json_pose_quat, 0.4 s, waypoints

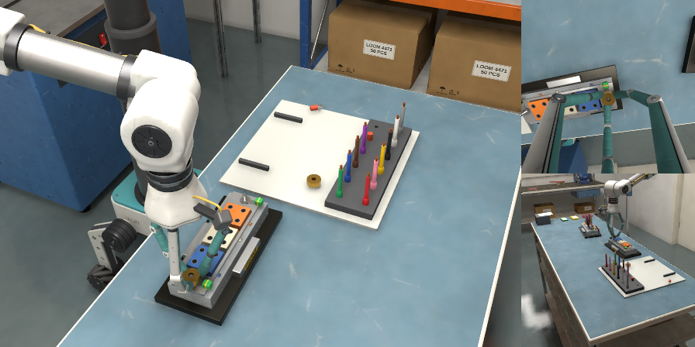R 498 -527 68, 0 0 -100, -61 -79 0, 20, tips 0 -16 198, 14 9 199, -15 7 199. Base. Camera 868 -935 754, -37 64 -67, 89 46 -5
{"arm": {"position": [0.498, -0.527, 0.068], "rotation": [0.000, -0.946, 0.325, 0.003], "gripper": 0.020, "thumb": [0.000, -0.016, 0.198], "index": [0.014, 0.009, 0.199], "middle": [-0.015, 0.007, 0.199]}, "base": [0.000, 0.000, 0.000]}

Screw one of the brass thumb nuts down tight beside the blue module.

{"arm": {"position": [0.498, -0.528, 0.068], "rotation": [-0.001, -0.977, 0.214, 0.001], "gripper": 0.029, "thumb": [0.000, 0.012, 0.187], "index": [-0.021, -0.014, 0.180], "middle": [0.025, -0.010, 0.180]}}
